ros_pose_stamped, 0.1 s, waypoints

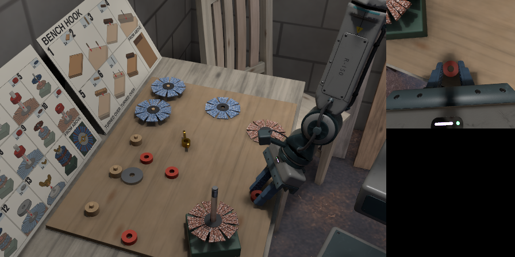R 358 339 29, 37 33 -87, 68 -74 1, 30. Base. Camera 118 955 767, 43 -63 -65, -82 -57 1
pose: {position: {x: 0.3583, y: 0.3387, z: 0.0286}, orientation: {x: -0.901, y: -0.353, z: -0.238, w: 0.088}}
gripper: {position: 0.0297}
base: {forward: 0.0000, left: 0.0000, turn_left: 0.000}

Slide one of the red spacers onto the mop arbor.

pose: {position: {x: 0.3589, y: 0.3445, z: 0.0502}, orientation: {x: -0.903, y: -0.347, z: -0.238, w: 0.091}}
gripper: {position: 0.0000}
base: {forward: -0.0007, left: 0.0000, turn_left: 0.000}
